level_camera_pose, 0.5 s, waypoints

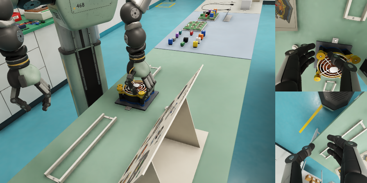R -369 411 592, 0 100 1, 93 0 37, 35, tips 0 -27 145, 23 25 147, 0 25 147, -23 24 147. L -25 494 753, 1 100 -1, -91 2 41, 34, tips 0 27 145, 23 -25 147, 0 -25 147, -23 -25 146. Base. Camera 573, -4 54 84, 100 8 0
R408603398500600501593500537035t500500500i500500500m500500500r500500500 L494623438501600499409502541034t500500500i500500500m500500500r500500500 B500500500

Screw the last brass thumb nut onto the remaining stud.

R408603398500600501593500537034m500500499 L506613452501600499402501521034i500501499
